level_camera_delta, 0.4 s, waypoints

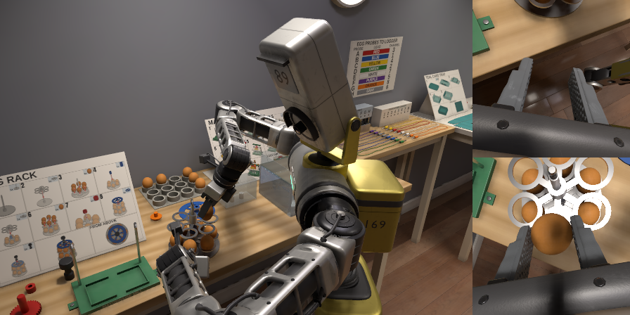R -87 575 906, -43 88 19, 40 0 92, 41. L -113 630 714, 3 69 72, 100 0 -3, 40. Base. Camera 1617, 0 41 91, 100 0 0

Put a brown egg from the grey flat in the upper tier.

R500518501500500500496
